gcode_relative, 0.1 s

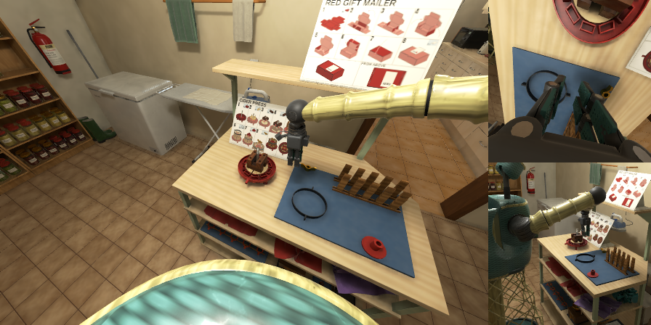R 730 3 187, -2 -15 -99, 99 -13 0, 27. Base. Camera 127 28 711, 68 25 -69, 34 -94 0

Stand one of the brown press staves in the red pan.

G91 G1 X0.7 Y-22.8 Z1.0 A0.9 B-0.1 C0.1 S24.4
